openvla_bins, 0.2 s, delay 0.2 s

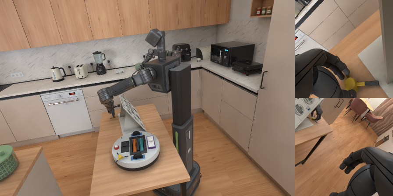R -20 -327 1931, 11 90 41, -92 25 -30, 45, tips 13 10 104, 20 68 105, 6 68 105, -8 34 56, -18 33 50. L -329 169 1656, 12 90 41, 28 37 -89, 28, tips 12 -19 105, 20 -59 105, 5 -59 106, -8 -34 55, -18 -33 50. Base. Camera 1661, -11 -91 -41

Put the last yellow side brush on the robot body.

128 128 128 128 128 128 144 128 128 128 128 128 128 128 128 128 128 128 128 128 128 128 128 128 128 128 128 128 11 128 125 128 128 131 128 128 131 127 128 128 128 128 128 128 128 128 128
